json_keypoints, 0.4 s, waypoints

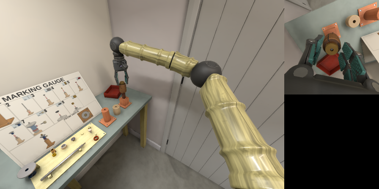R 775 197 211, 1 1 -100, -41 91 0, 50. Base. Camera 139 6 536, 83 6 -56, 8 -100 0
{"arm": {"points": [774.1, 196.2, 331.0, 789.7, 164.9, 211.0, 760.7, 229.0, 211.1]}, "base": [0.0, 0.0, 0.000]}

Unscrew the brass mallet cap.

{"arm": {"points": [773.4, 195.7, 332.2, 760.4, 163.9, 212.0, 789.3, 228.0, 212.5]}, "base": [-0.3, 0.0, 0.001]}
